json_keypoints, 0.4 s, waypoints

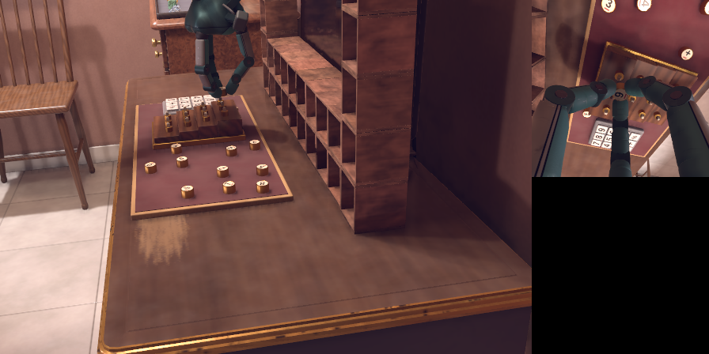R 372 -269 858, 0 -1 -100, -46 89 -1, 12, tips 0 -14 152, 12 7 152, -13 7 152. Base. Camera -482 -825 1143, 80 45 -41, 47 -88 -5
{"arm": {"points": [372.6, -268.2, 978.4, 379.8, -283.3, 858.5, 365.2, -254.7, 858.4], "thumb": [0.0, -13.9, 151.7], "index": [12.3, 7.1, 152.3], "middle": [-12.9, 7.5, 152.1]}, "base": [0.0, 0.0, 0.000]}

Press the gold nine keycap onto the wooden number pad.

{"arm": {"points": [373.5, -269.5, 955.2, 382.9, -289.0, 835.3, 363.7, -251.6, 835.1], "thumb": [0.0, 11.2, 135.6], "index": [-20.9, -12.0, 124.1], "middle": [20.2, -11.6, 125.1]}, "base": [-0.2, 0.0, 0.000]}
